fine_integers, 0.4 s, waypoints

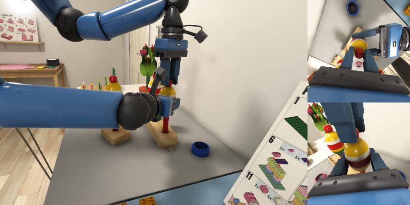R 562 -50 155, 67 71 -20, 73 -69 0, 58. L 562 -53 223, 0 -1 -100, -91 -41 1, 29. Base. Camera 347 -536 339, 31 89 -34, 95 -31 4
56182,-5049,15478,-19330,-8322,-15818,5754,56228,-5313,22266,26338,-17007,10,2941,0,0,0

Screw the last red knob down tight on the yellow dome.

56189,-5050,15468,-19327,-8326,-15827,4494,56251,-5319,22333,26631,-16544,9,0,2,-3,0
